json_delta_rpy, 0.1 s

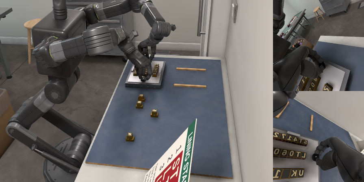R 426 -88 940, 1 1 -100, 92 -38 1, 10, tips 8 36 122, 23 60 124, 6 63 124, -10 43 56, -22 42 51. L 427 97 941, -1 0 -100, 78 -62 0, 9, tips 18 -36 123, 23 -60 125, 6 -61 125, -11 -43 56, -22 -41 51. Base. Camera 632 -1305 1670, -16 82 -55, 99 17 -5

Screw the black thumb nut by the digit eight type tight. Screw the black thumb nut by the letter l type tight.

{"right": {"grip": 0.00}, "left": {"grip": 0.07, "middle": {"middle_x": 0.0, "middle_y": -1.7, "middle_z": -0.1}}}
